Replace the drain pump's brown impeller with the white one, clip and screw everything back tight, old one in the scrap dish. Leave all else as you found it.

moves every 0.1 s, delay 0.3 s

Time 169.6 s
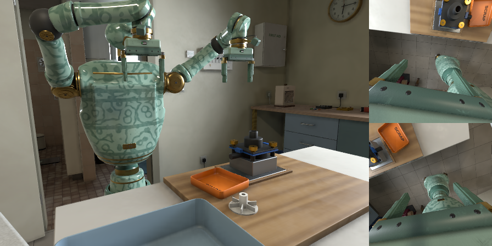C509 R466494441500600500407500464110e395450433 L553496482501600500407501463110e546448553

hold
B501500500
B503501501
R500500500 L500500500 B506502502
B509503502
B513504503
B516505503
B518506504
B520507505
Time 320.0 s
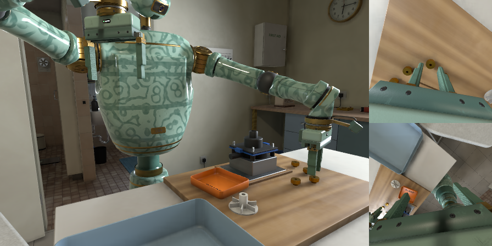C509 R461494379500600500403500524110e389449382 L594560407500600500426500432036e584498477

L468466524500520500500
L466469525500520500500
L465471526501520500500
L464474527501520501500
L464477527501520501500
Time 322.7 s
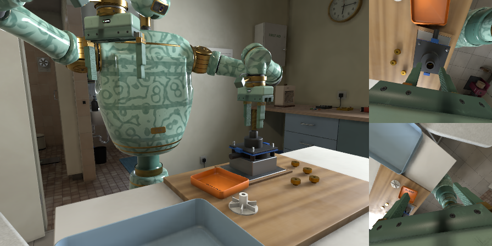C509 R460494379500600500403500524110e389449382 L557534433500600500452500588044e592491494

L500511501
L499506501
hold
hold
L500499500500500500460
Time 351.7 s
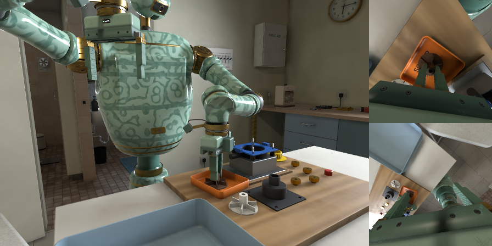C509 R460494379500600500403500524110e390449382 L523565404500600500552500585024e563516463

L499489500500488500500
L501483499500482500500
L502481496500480500500
L504482488500480500500
L508485475501480500500
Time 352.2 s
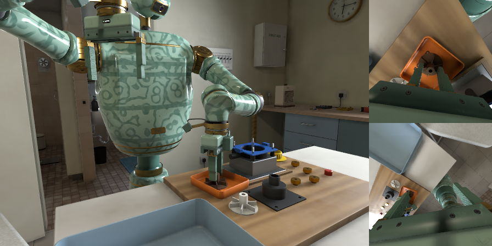C509 R460494379500600500403500524110e389449382 L522563404500600500545500589035e563515462

L511489464501480500500
L514493458500480500500
L514497457500481500500
L513502459500481500500
L510505468500480500500
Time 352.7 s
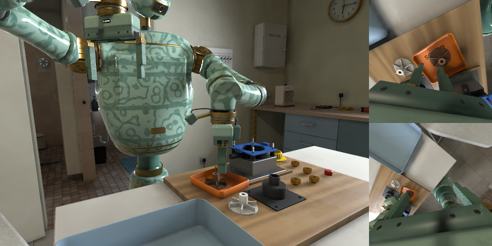C509 R460494379500600500403500524110e390449382 L526555394500600500510500600035e562508455

L507507481499480499500
L504507491499480499500
L501504497499480500500
L500500499499484500500
L500499500
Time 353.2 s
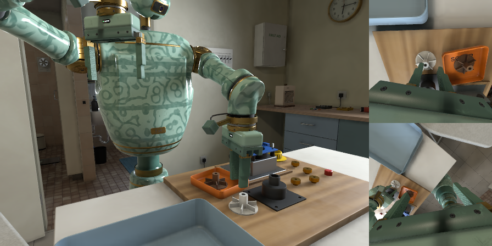C509 R460494379500600500403500524110e390449382 L533555376500600501476499597035e551502445

L500500501500498500500
L500500501
hold
hold
hold
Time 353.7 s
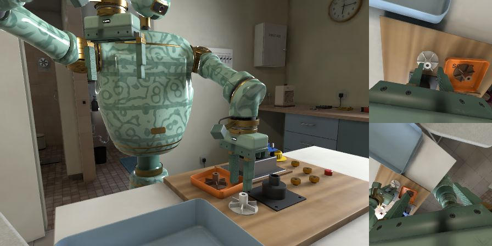C509 R460494379500600500403500524110e390449382 L533556374500600500452500588035e551502445

hold
hold
hold
L499499501
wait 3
L503502498
L505506496
L504512497
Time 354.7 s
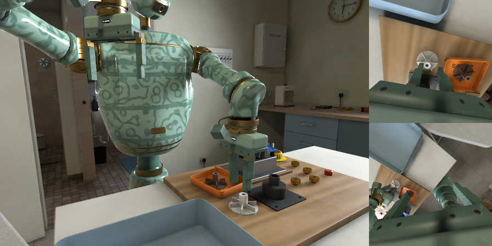C509 R460494379500600500403500524110e390449382 L533556375500600500452500588035e551502445

L502516499
L501515501
L500511501
hold
L500501500
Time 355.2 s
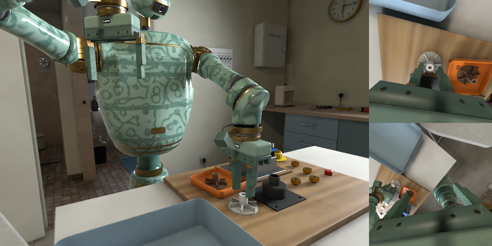C509 R460494379500600500403500524110e390449382 L535561373500600500452500588035e548503444

hold
L500500500500500500465
hold
hold
hold
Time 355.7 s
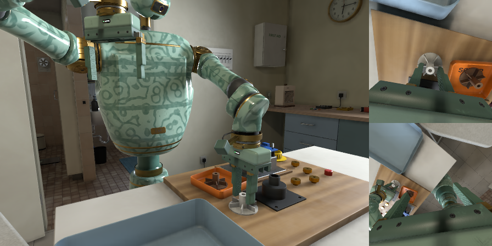C509 R460494379500600500403500524110e390449382 L535564373500600500452500588035e548504444

L500494501
L500487501
L501475503
L504462507
L508457515
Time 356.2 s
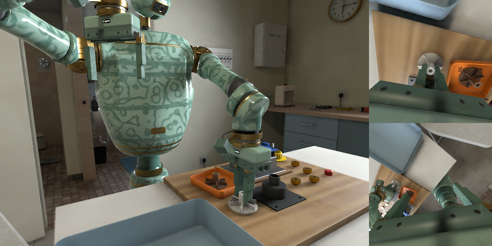C509 R460494379500600500403500524110e390449382 L535564373500600500452500588019e548504444

L511457524500500500500
L514462532
L517467538
L518474542501500500500
L519479545
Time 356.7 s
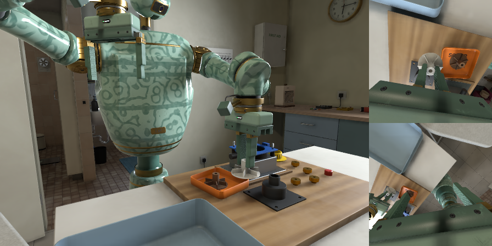C509 R460494379500600500403500524110e389449382 L537546379500600499452501588019e559499448

L520484547
L521489549
L521494550501500500500
L520498550e524499544
L519504548
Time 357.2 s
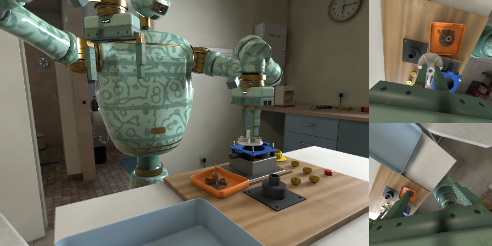C509 R460494379500600500403500524110e389450382 L547532405500600499453501588019e579493464

L518511544
L514514534
L508514521
L503511508
L501506503
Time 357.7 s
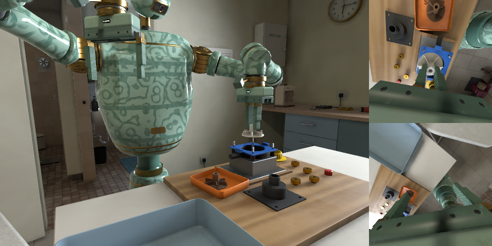C509 R460494379500600500403500524110e389449382 L555534429500600499453501588019e590493488

hold
hold
hold
hold
hold
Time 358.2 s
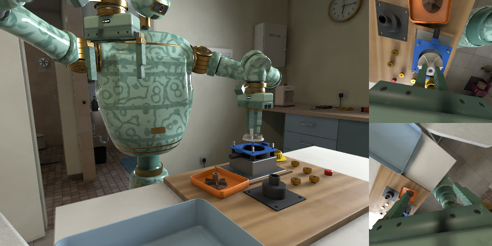C509 R460494379500600500403500524110e389449382 L557538433500600500453500588019e591494495

hold
L500503500
L500505500
L500505500500498500500
L499504500500495500500
L499504500500491500500
L500504500500488500500
L500505501500485500500
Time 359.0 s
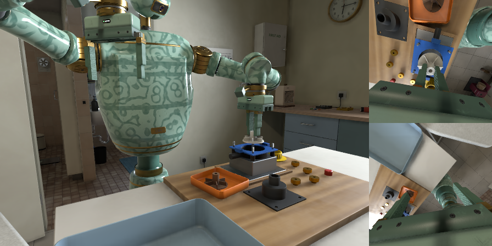C509 R461494379500600500403500524110e389449382 L557540433500600500451500587019e591495495

L500506501500482500500
L500507500500481500500
L500507500501481500500
L500507501501480500500
L500507501500481500500
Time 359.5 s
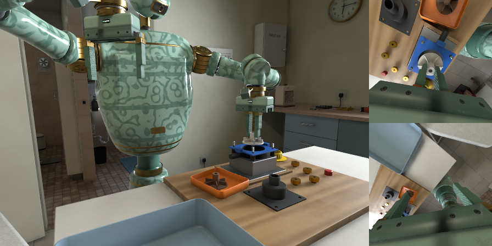C509 R460494380500600500403500524110e389449382 L557541433500600499430501571019e591495495

L500508501500483501500
L500510501500485501500
L500513501500489500500
L500516500500493500500
L500518501
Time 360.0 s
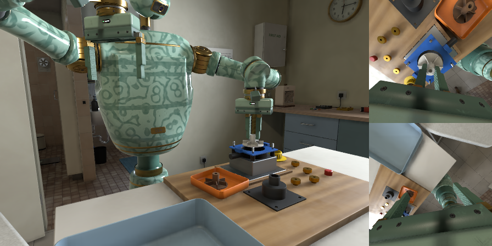C509 R460494380500600500403500524110e389449382 L557543433500600500412500547019e591494495

L500518501
L499517501
L499516501e496512502
L499514501
L500512501
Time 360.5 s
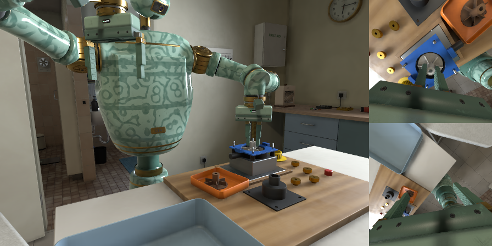C509 R460494380500600500403500524110e389449382 L557549433500600499407501537019e591497496

L500512501
L500513501
hold
hold
hold
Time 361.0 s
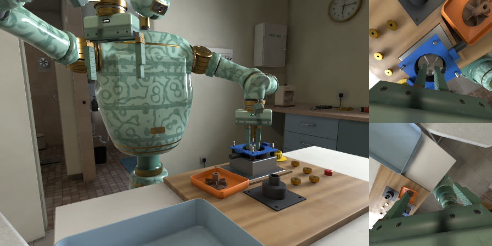C509 R460494380500600500403500524110e390449382 L557552433500600499407501537019e590499497

L500507501
L500504501
L500500501
L500497501
L500497501501500500500
hold
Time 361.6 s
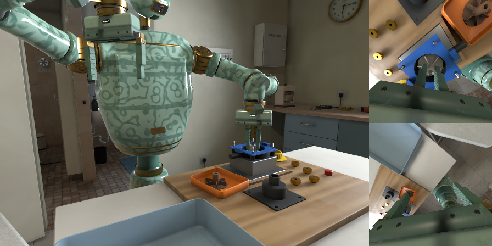C509 R460494379500600500403500524110e389450382 L557552433500600499407501537019e590499497

hold
L500499501
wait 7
L500499501500500500516
hold
hold
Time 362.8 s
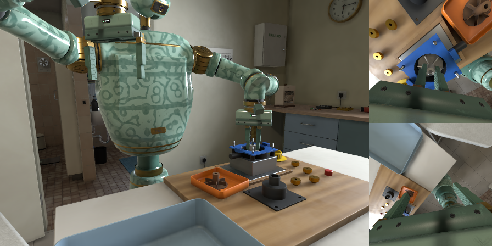C509 R460494379500600500403500524110e389449382 L557552433500600499407500537019e590499497

hold
hold
L499494500500503500500
L499484500500508500500
L504474499500511500500
L510470498500512500500
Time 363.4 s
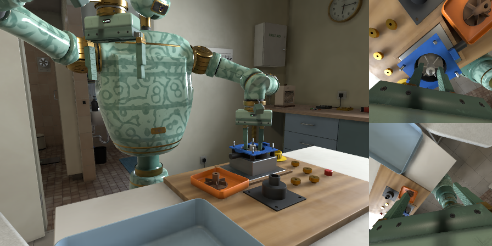C509 R461494379500600500403500524110e390449382 L557552433500600500407500537035e590499497

L524475494500512500500
L540487490501512500500
L550499487501511500500
L553507486500511499500
L553513487500512499500
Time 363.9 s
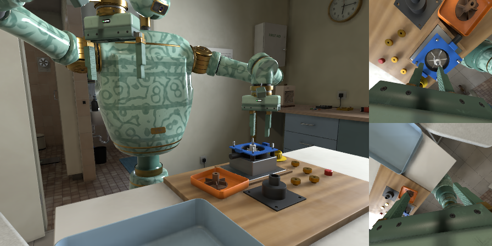C509 R460494379500600500403500524110e389449382 L564540431500600499417500555035e592493497

L552517487500512499500
L551521487500512499500
L549524487500511499500
L546528488499511500500
L542531489499512500500
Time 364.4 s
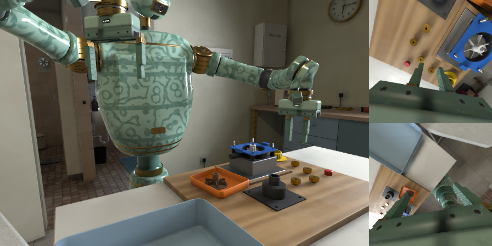C509 R460494379500600500403500524110e389449382 L592545424499600500430499572035e591495496

L531529493500512499500
L517523497500512498500
L507514499499509498500
L502506499
L501502500
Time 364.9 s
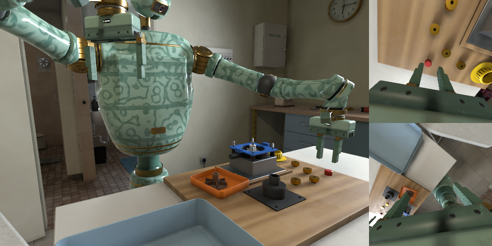C509 R461494379500600500403500524110e389449382 L612557419498600500446499584035e587501486

hold
hold
hold
hold
L499504501
L499509501
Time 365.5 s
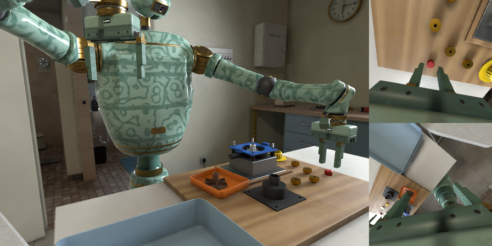C509 R461494379500600500403500524110e389449382 L614561419500600500453500588035e586502485

L500513501
L500514500
L499513500
L499510500
hold
hold
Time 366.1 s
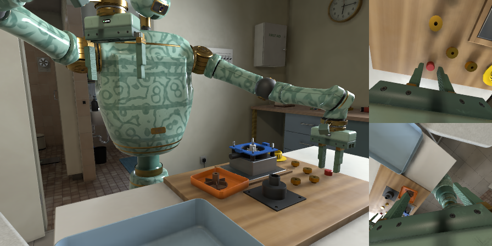C509 R461494379500600500403500524110e390449382 L615566419500600500452500588035e585504485

hold
L500500501500500500465
hold
hold
L500499500
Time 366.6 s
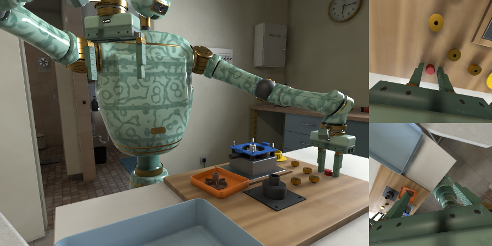C509 R461494379500600500403500524110e389449382 L614569419500600500453500588035e584505484

L500495500
L500487500
L494475502
L484465504
L473462507
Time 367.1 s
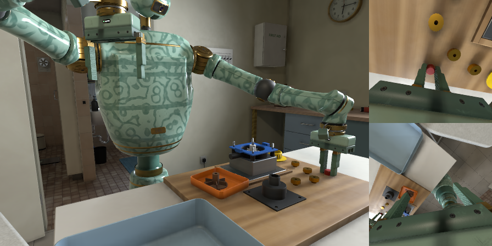C509 R461494379500600500403500524110e389449382 L614568419500600500453500588021e584505484

L465464510
L458468512500500501500
L455473512
L453477512
L451480513
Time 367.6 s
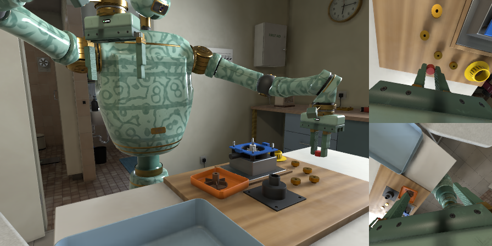C509 R461494379500600500403500524110e389449382 L604552421501600499453501588021e589500492

L450483514
L449487514
L449492513500500500500
L451499513
L462505510500500501500
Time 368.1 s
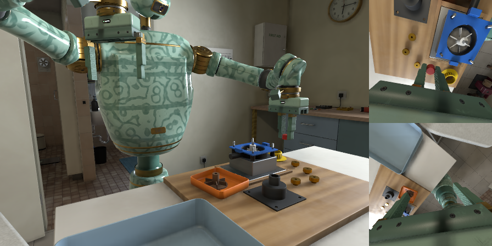C509 R460494379500600500403500524110e390449382 L579541428500600500452501588021e592494498

L477510506
L490509503
L496506502
hold
L499500500
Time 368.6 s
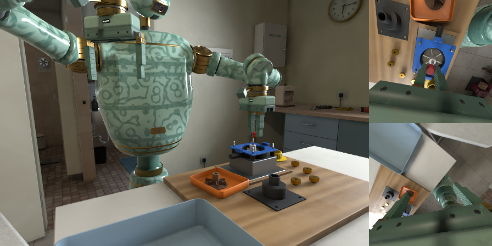C509 R460494379500600500403500524110e390449382 L558541433500600500452501588021e591495496

hold
hold
hold
hold
L499504500e498506500
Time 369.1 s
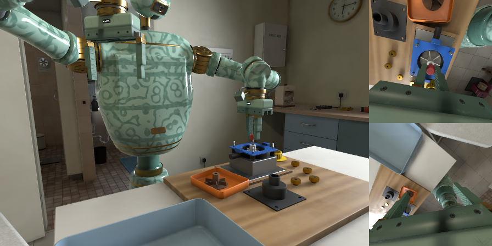C509 R461494379500600500403500524110e389449382 L557543433500600500452500588021e591496496

L499508500e497509501
L499510501
L500510501
L500510501
L500510501
L499510501
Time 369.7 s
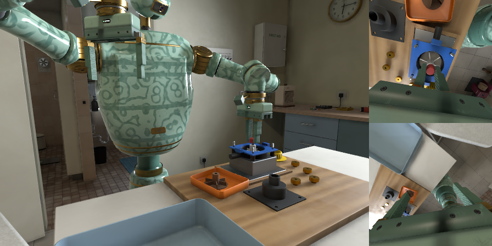C509 R461494379500600500403500524110e389449382 L557546433500600500453500588021e590499496

L499513501
L499514501
hold
hold
hold
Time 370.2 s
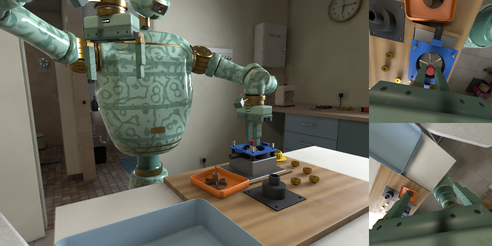C509 R460494380500600500403500524110e390449382 L557548433501600499452501588022e589500496

L500507501
L500503501
L500500501
L500497501
hold
hold
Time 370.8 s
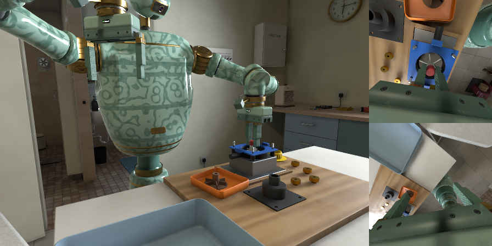C509 R460495379500600500403500524110e389450382 L557549433500600499453501588021e589500496

hold
L499499501
hold
hold
hold
L500499501500500500500
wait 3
L500499501500500500514
hold
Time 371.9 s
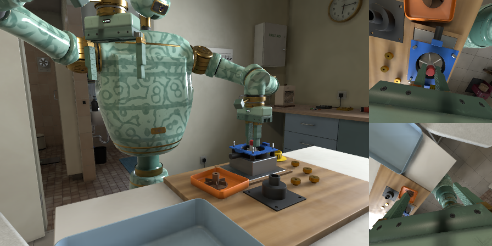C509 R460494379500600500403500524110e389449382 L557549433500600499453501588021e589500496

hold
L499500500
L499498500
L500489500
L502481501
L505478505
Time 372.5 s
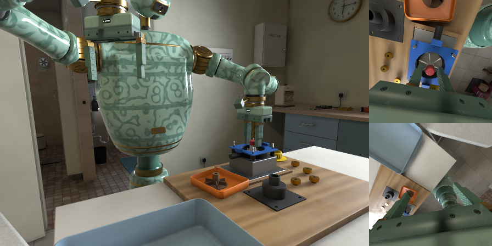C509 R460494379500600500403500524110e389449382 L557548433500600499452501588035e589500496

L511479510501500500531
L523486520
L535494529
L539503534
L540510535
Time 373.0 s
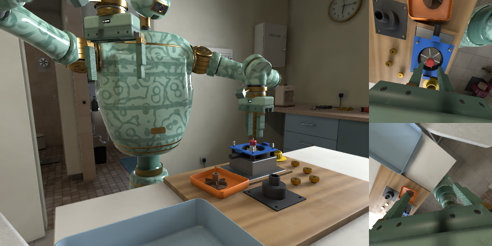C509 R460494379500600500403500524110e389449382 L559540435500600500452500588043e592494498

L539518534
L536524530
L529532525
L521535519
L511529511
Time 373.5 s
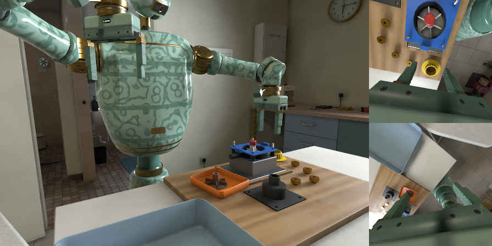C509 R460494379500600500403500524110e389449382 L577543452499600500452500588066e594486522

L504518504500500499500
L500509501
L500503500
hold
hold
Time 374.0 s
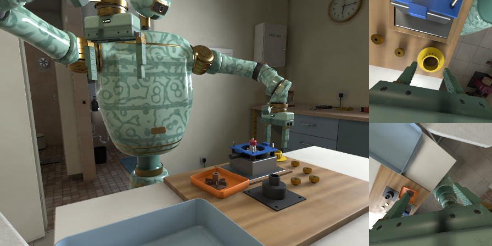C509 R461494379500600500403500524110e389449382 L587557460500600500452500588066e592484529

hold
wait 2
L499505501
L499512501
L499516501
L499517501
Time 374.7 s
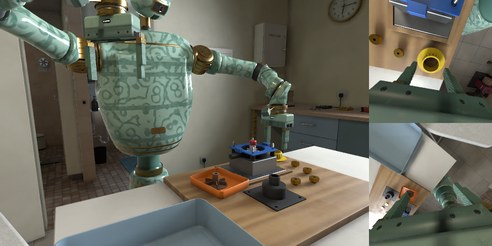C509 R461494379500600500403500524110e389449382 L587558460500600500452500588066e592484529

L499514500
L500511501
L500506501
hold
hold
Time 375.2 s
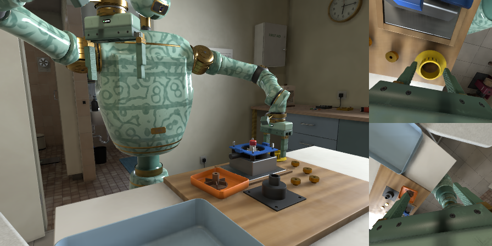C509 R461494379500600500403500524110e390449382 L587566460500600500452500588066e592488528

L499499500500500500477
hold
hold
L500500500
L500498500
L500491500
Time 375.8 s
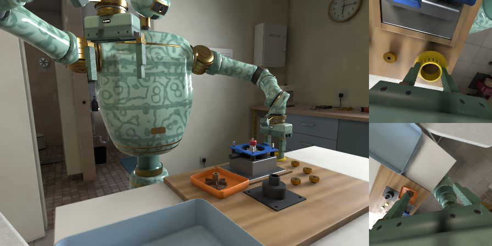C509 R460494379500600500403500524110e389449382 L587567461500600500452500588051e592488528

L500481500500500500490
L497467497
L493456494
L487453488
L480455482
L472462476
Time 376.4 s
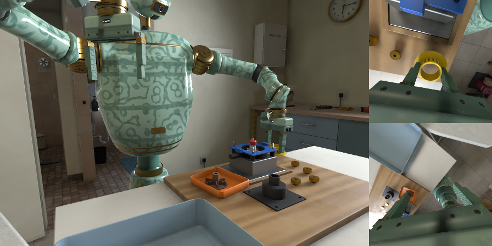C509 R461494379500600500403500524110e390449382 L586560460500600500452500588051e592485529

L467469471
L463479468
L460487466
L461498467
L465507471499500501500
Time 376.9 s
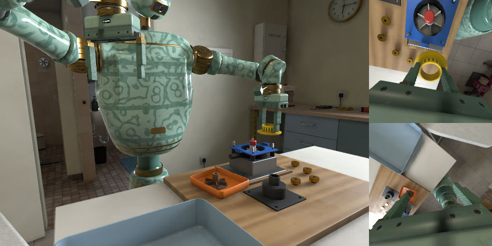C509 R461494379500600500403500524110e390449382 L575538450500600500452500588051e594487519

L476512481
L488512491
L496508498
L499503499
L499501500
